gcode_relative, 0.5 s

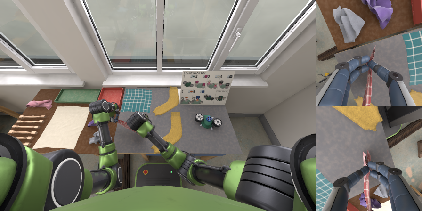R 372 111 900, -13 13 -98, -92 34 17, 0, tips 0 -8 145, 12 5 146, -12 7 147. L 457 305 900, -9 10 -99, 91 -39 -12, 0, tips 0 5 145, 12 -8 147, -12 -6 147. Base. Head 0 57. Camera 102 2 1633, 54 0 -84, 0 -100 0

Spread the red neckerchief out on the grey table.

T1 G91 G1 X-19.4 Y17.4 Z-2.1 A2.9 B5.5 C-11.2 S0.0
T2 G91 G1 X21.7 Y-9.1 Z-1.2 A2.5 B3.5 C-13.0 S0.0
